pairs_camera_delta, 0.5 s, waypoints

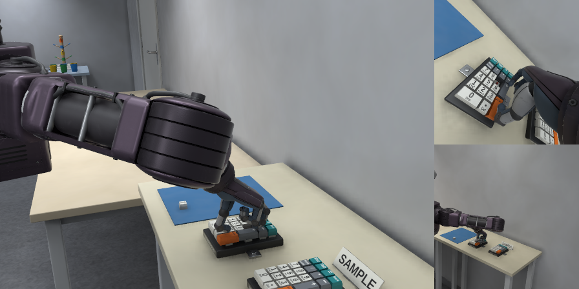R 46 160 826, -1 96 28, 96 -7 28, 29, tips 13 11 91, 13 67 92, 5 38 53, -9 35 47, -19 34 43. Base. Camera 428, -4 -96 -29

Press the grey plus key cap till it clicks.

position x=-13 y=+14 z=-2 rotation rx=-0.8 ry=-0.5 rz=+1.8 grip=-3 thumb thumb_x=+0 thumb_y=+1 thumb_z=+0 index index_x=+0 index_y=-1 index_z=+0 middle middle_x=+0 middle_y=-1 middle_z=+8 ring ring_x=+0 ring_y=-1 ring_z=+7 little little_x=+1 little_y=-1 little_z=+5 | base forward=+0 left=+0 turn_left=+0.0
